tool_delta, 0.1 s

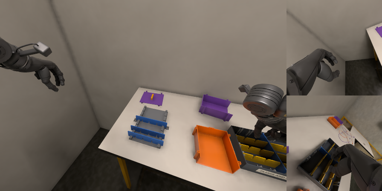R 472 388 249, 9 100 -1, 99 -10 -13, 23, tips 15 28 124, 24 66 125, 6 66 125, -10 40 64, -21 38 58. L -352 224 376, -1 99 10, 15 10 -98, 23, tips 15 -28 124, 24 -65 125, 6 -65 125, -10 -40 66, -22 -39 60. Base. Camera 498, -1 60 80, 100 1 0

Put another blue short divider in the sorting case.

R504431494500502477501t500499500i500500500m500500500r500500502l500500501 L500500501500500500500t500500500i499500500m500500500l501500500 B500500500
